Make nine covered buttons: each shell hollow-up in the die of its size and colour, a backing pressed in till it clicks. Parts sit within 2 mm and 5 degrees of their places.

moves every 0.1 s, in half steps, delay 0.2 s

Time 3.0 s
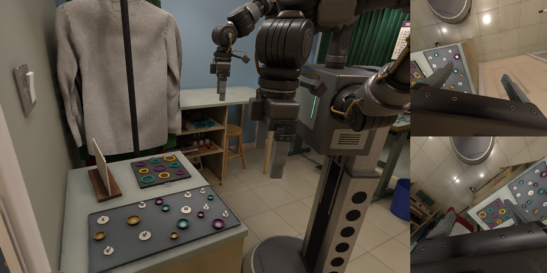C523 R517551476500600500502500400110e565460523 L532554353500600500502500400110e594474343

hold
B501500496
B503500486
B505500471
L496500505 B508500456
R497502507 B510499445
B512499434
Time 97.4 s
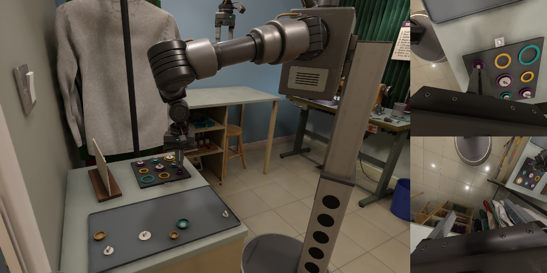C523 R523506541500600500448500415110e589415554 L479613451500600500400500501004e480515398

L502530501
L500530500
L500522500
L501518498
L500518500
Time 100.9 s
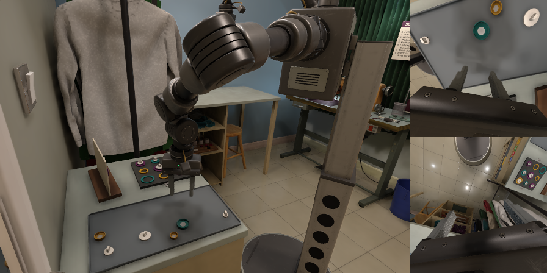C523 R523506541500600500448500415110e589415554 L485612400500600500400500504049e505505358

L510518433
L507520451500502500500
L503514475
hold
L500500500
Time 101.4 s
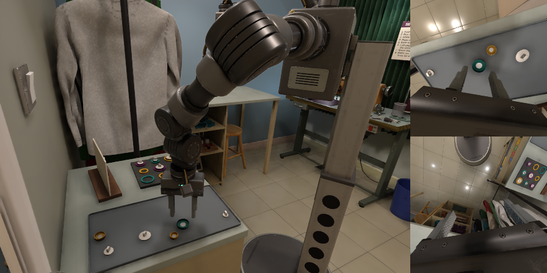C523 R523506541500600500448500415110e589415554 L488616382500600501400500505049e515501350

hold
L499502502
L499516502
L500528500
L500530500
L499524502
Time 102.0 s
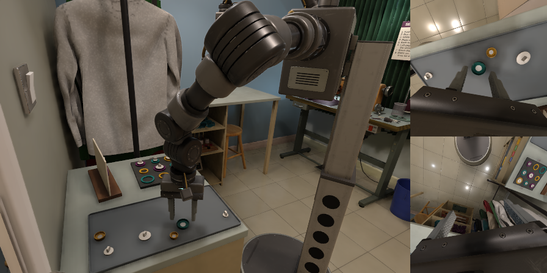C523 R523506541500600500448500415110e589415554 L487618382500600501400500505049e515501351

hold
L503504499
hold
L502500501498500499482
hold
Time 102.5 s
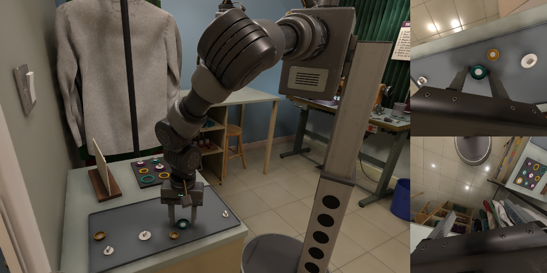C523 R523506541500600500448500415110e589415554 L487622382500600501400500505049e512503353

L499500502500500500500
hold
hold
hold
L500490500
L500472500
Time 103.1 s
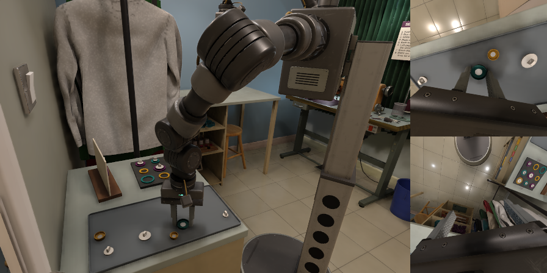C523 R523506541500600500448500415110e589415554 L488622382500600500400500505036e512503353

L495456507
L488452519
L476458538
L463470554
L453482570
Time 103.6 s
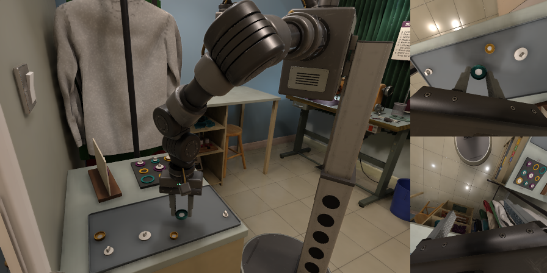C523 R523505541500600500448500415110e589415554 L485613386500600500400500505036e514501351

L447492580
L443496583e434518558
L443498585
L443498585
L446500586
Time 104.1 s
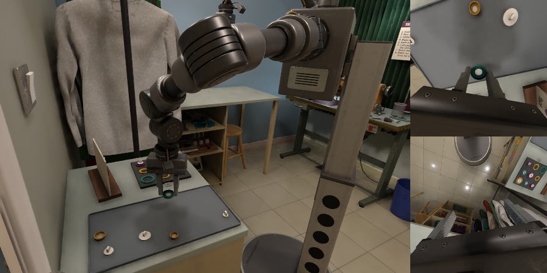C523 R522506541500600500448500415110e589415554 L472610405500600500400500505036e500505364

L445500584
L443500583
L447504580
L451508575
L460514564
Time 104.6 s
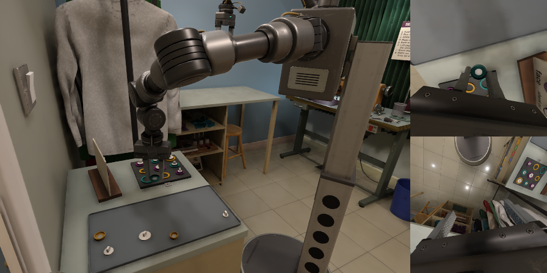C523 R523506541500600500448500415110e589415554 L459610425500600500400500505036e488509379

L469518546
L480516529
L491508512
L499502502
hold
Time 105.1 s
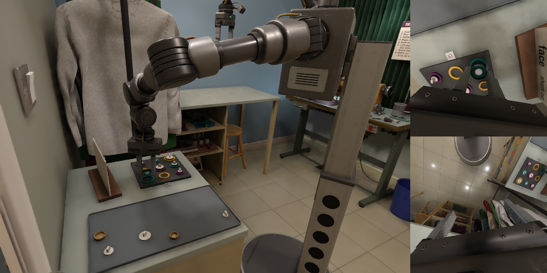C523 R522506541500600500448500415110e589415554 L450614438500600500400500505036e481514395

hold
hold
L502516501
L502532501
L500534500e497510514
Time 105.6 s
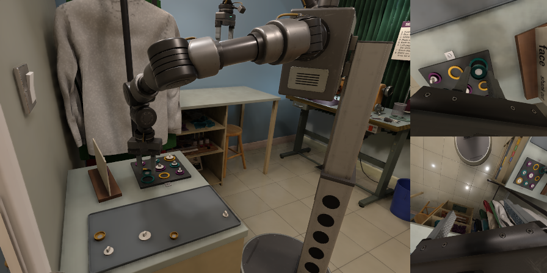C523 R523506541500600500448500415110e589415554 L450615437500600500400500505036e481514395

L499524502500500500510e497506512
L499510502500500500508
hold
L500500500
L500498500
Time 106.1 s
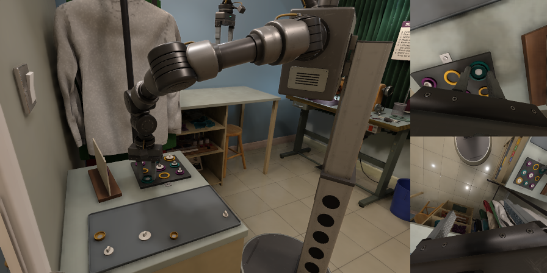C523 R522506541500600500448500415110e589415554 L450620438500600500400500505042e480516397

L500484500
L501470496499500502474
L504464484499502502500
L509468467500506500500
L511476444501510498500
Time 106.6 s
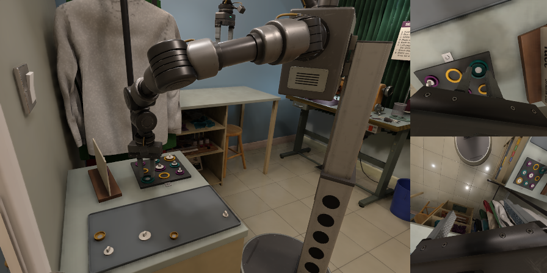C523 R522506541500600500448500415110e589415554 L451616436499600500400499506018e481514394

L514484426501512498500
L517490410500512500500
L519496404500512500500
L520498400500512500500
L520498400500512500500
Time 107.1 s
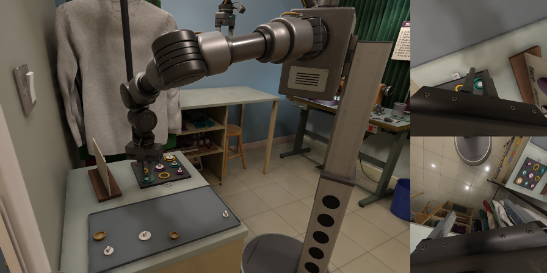C523 R522506541500600500448500415110e589415554 L454612420500600500401500514018e486510382

L518498400500512500500
L519500398500512500500
L518502400500512500500
L518502400500512500500
L517506408500512500500
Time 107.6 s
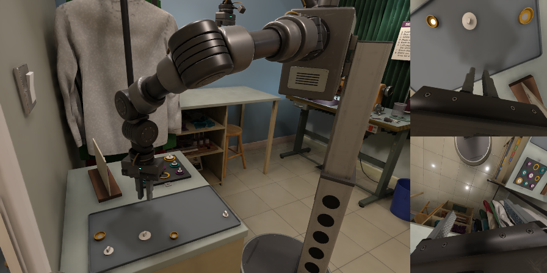C523 R523506541500600500448500415110e589415554 L459612394500600500403500525018e498506366

L517512419500510500500
L513518436500510500500
L508520452499508502500
L503514475
hold
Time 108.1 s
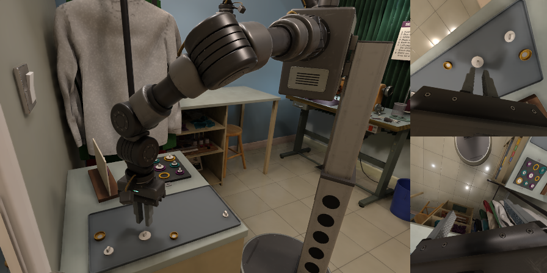C523 R523506541500600500448500415110e589415554 L462615372500600500406500535018e506504357

hold
L502498501
L502500501
L502514501
L499528502
L499530502
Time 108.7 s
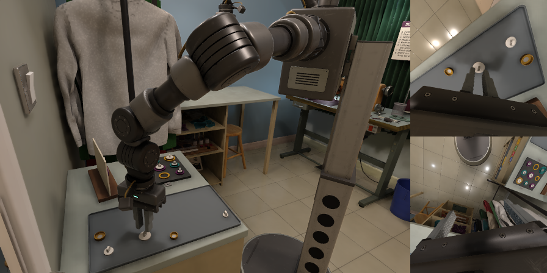C523 R523506541500600500448500415110e589415554 L463616371499600500406499535018e507505357

L499524502
hold
hold
hold
L500500500500500500482
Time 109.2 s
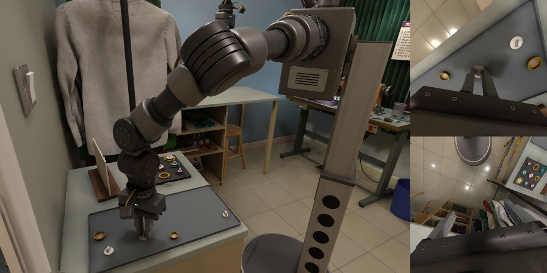C523 R522506541500600500448500415110e589415554 L463622371500600500406500535018e504507359

L500500500
hold
hold
hold
hold
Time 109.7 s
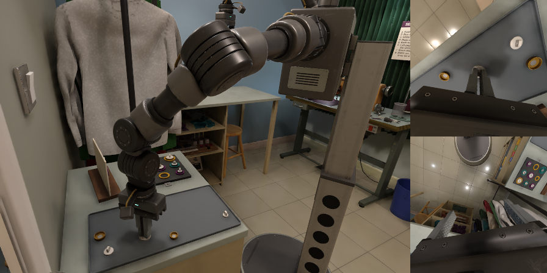C523 R522506541500600500448500415110e589415554 L463622371500600500406500535004e504507359

L502490501
L500472500
L499458508
L497454525
L493458545
L489470565
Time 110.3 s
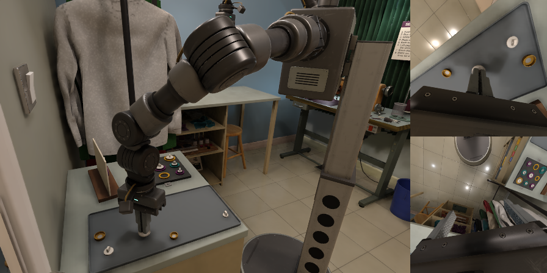C523 R522506541500600500448500415110e589415554 L463616372499600500406499535004e507504357

L484480584e465500529
L481490596
L480494600
L482500600
L482500600
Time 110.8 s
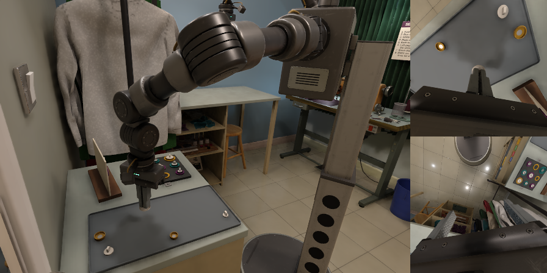C523 R523506541500600500448500415110e589415554 L459610389499600500406499535004e501504362

L482500600
L481500602
L482500600
L483502597
L484506588
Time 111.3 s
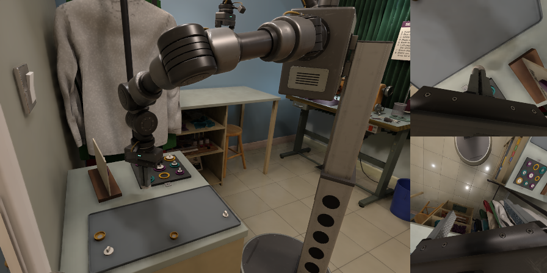C523 R523506541500600500448500415110e589415554 L454610417500600500406500535004e487509380

L486512574e471510562
L490516558e477508553
L495514535
L499506514
hold
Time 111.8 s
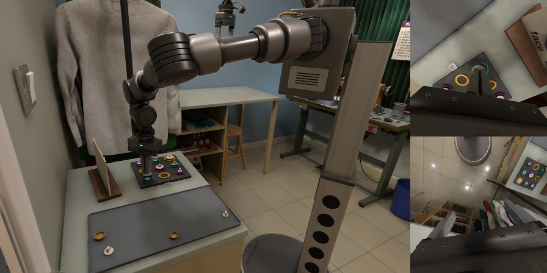C523 R523506541500600500448500415110e589415554 L451612436500600500406500535004e481511393

hold
hold
hold
L499516502
L500530500
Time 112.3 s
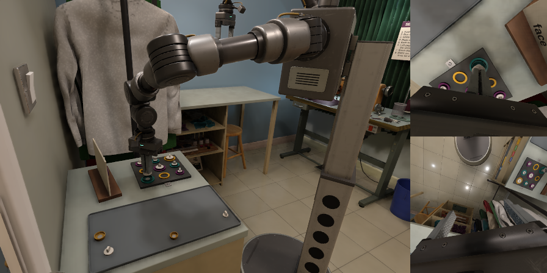C523 R523506541500600500448500415110e589415554 L451613437500600500406499535004e480512395

L500532500
L500522500
L500518500
L501520498
L501524498
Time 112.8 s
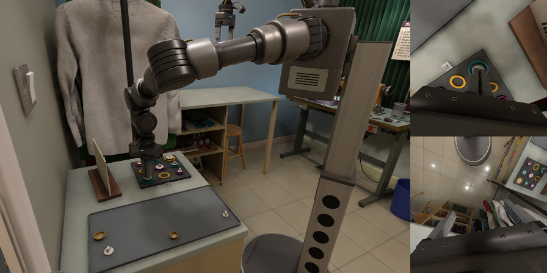C523 R522506541500600500448500415110e589415554 L450619437500600500406500535004e480515397

L501528498
L501532498
L500532500
L501534498
hold
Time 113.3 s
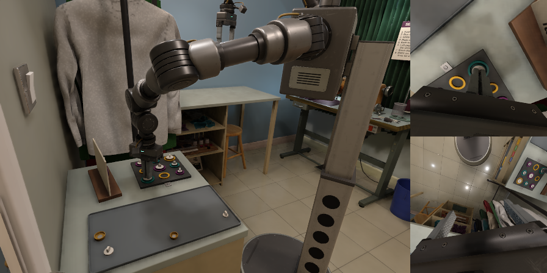C523 R524505541500600500448500415110e589415554 L450619437499600500406499535004e480515397

hold
hold
L501516498
L501504498501502498510
L500500500
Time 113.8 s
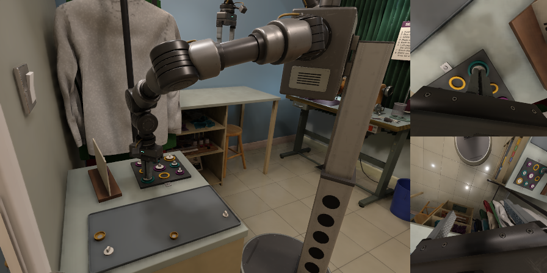C523 R524505541500600500448500415110e589415554 L450619437499600500406499535004e480516397

hold
hold
L502498501
L502486501
L501472496500498500520
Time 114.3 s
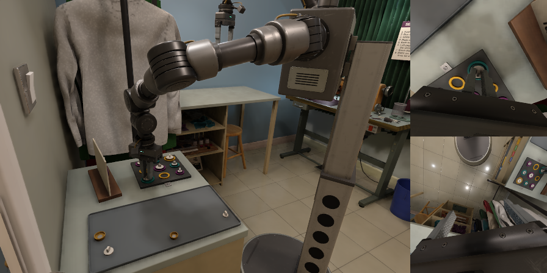C523 R523506541500600500448500415110e589415554 L450619437500600500407500536014e480515397

L507468483500496500500
L515474467500494500500
L529480445500492500500
L538486427500488500500
L543492409500488500500
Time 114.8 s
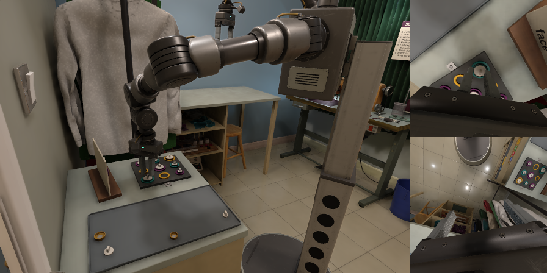C523 R522506541500600500448500415110e589415554 L452614434500600500406499534032e482512392

L546496402500488500500
L549498399501488498500
L551500400501488498500
L550500402500488500500
L549500399500488500500
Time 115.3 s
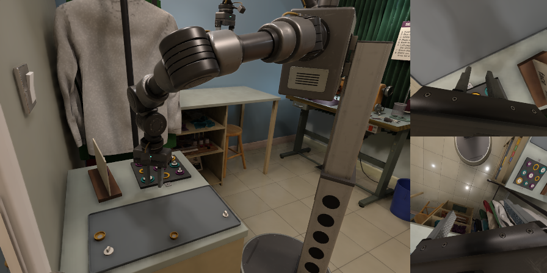C523 R522506541500600500448500415110e589415554 L463612412500600500403500524034e494508371

L548500401500488500500
L548502401500488500500
L546508406500488500500
L542512418500488500500
L532518437500490500500
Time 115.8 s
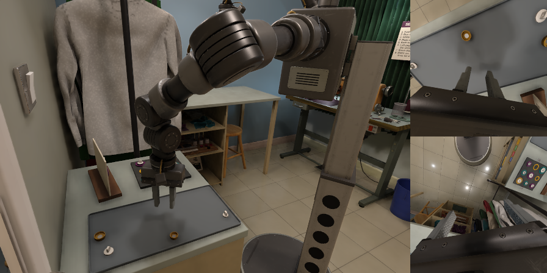C523 R523506541500600500448500415110e589415554 L476612383499600500401499512034e513501352

L522520455500492500500
L512514475
hold
L500500500
hold
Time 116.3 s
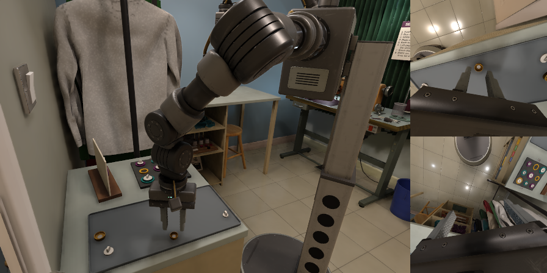C523 R523506541500600500448500415110e589415554 L482616371499600501400499505034e517499349

L499502502
L499516502
L502530501
L500532500
L500524500
L500512500
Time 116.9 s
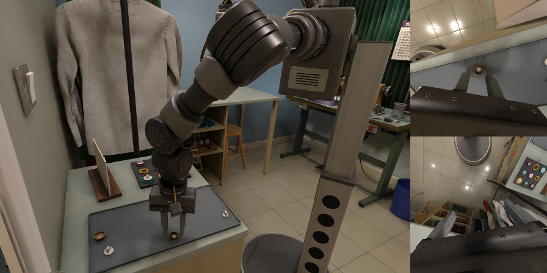C523 R523506541500600500448500415110e589415554 L482620371500600500400500505034e516501350

hold
hold
L502498501500500500483
hold
L500500500
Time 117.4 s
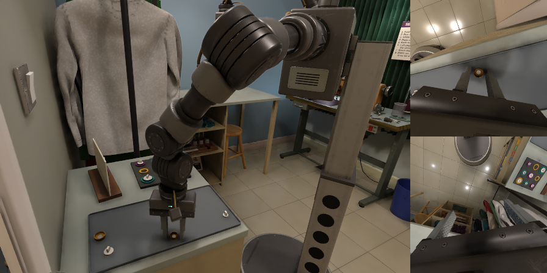C523 R523506541500600500448500415110e589415554 L482622371500600500400500505034e514502351

hold
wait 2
L500498500500500500495
L500482500
L499464504
L493454519
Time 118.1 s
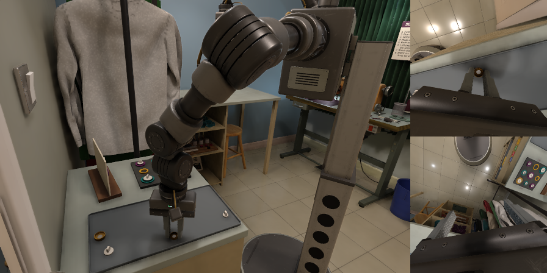C523 R523506541500600500448500415110e589415554 L482622371500600501400500505021e514502351

L485454537
L473464558
L461474577
L454486594
L450494603e431524554
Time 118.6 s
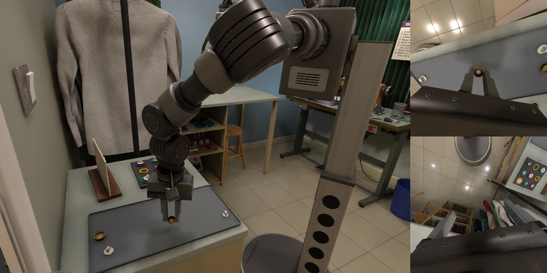C523 R523505541500600500448500415110e589415554 L479612377499600501400499505021e515500350

L450498605e427522565
L447498606e425518574
L451500607
L449500607
L449500607
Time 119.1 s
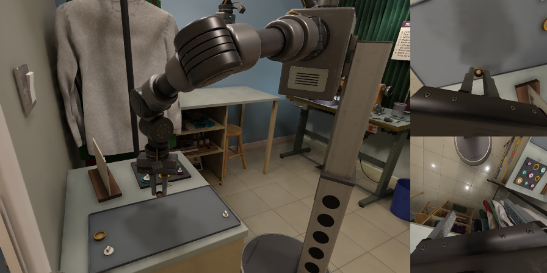C523 R522506541500600500448500415110e589415554 L467610403500600501400500505021e499505364

L449500607
L449500607
L450500605
L455504596
L459510587
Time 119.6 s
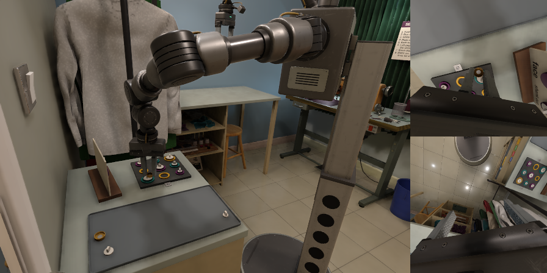C523 R522506541500600500448500415110e589415554 L454610430500600501400500505021e484510387

L467518567e477512579
L477520547
L489512523
L496504509
hold
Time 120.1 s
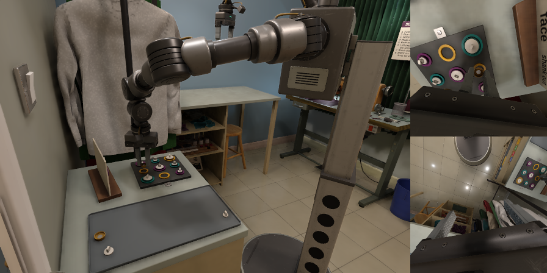C523 R522506541500600500448500415110e589415554 L444613450500600500400500505021e477514408

hold
L500516500
L500532500
L502534501
L500524500500500500510
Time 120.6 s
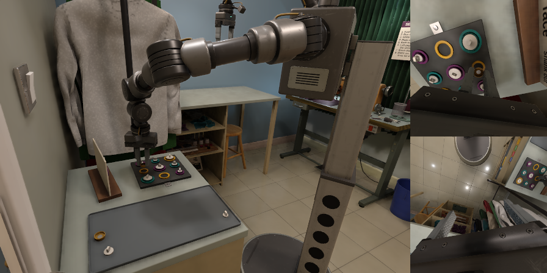C523 R523506541500600500448500415110e589415554 L443615452500600501400500505021e476515410

L500512500500500500508
hold
hold
L500498500
L500484500
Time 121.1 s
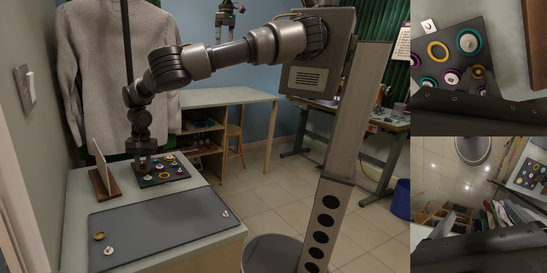C523 R523506541500600500448500415110e589415554 L443620452500600501400500505029e477518412

L503470497500498500489
L515464489500496500500
L530468478500494500500
L549476464500490500500
L565482451500488500500
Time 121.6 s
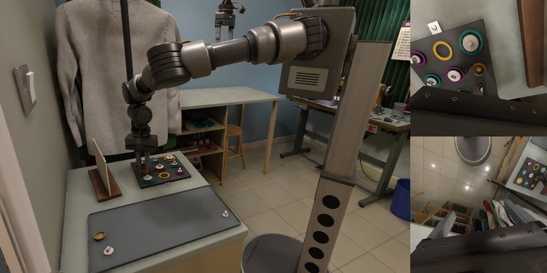C523 R522506541500600500448500415110e589415554 L444616451500600501400500504018e477516409

L578490440500486500500
L584496435500486500500e533488418
L589500432499486497500
L589498434501486498500
L589500434501486498500
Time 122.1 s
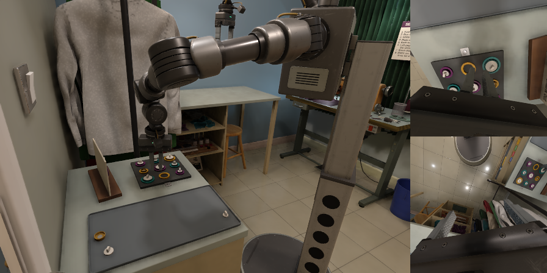C523 R522506541500600500448500415110e589415554 L461612438499600500400499493018e483513389

L587500433500486500500
L588500432500486500500
L588500432501486498500
L589500432501488498500
L589500432500488500500
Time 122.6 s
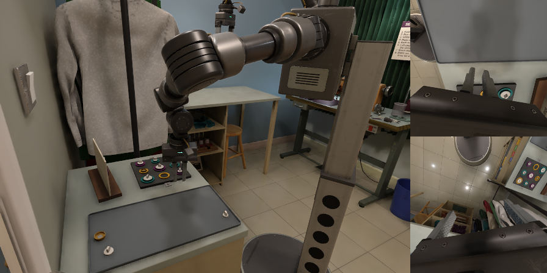C523 R522506541500600500448500415110e589415554 L486612419499600500402499480018e498509366

L587502433500486500500
L587504433498486499500
L580506439501486498500
L571512446501488498500
L556518456500488500500
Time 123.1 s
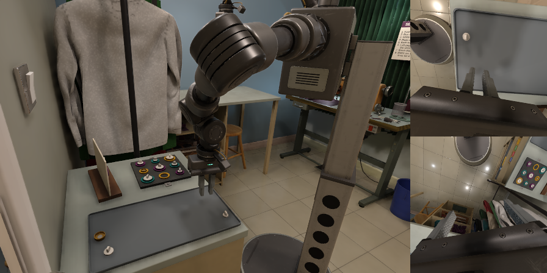C523 R523506541500600500448500415110e589415554 L506612403499600500405499469018e510504354

L540520469500492500500
L522514483500494500500
hold
hold
hold
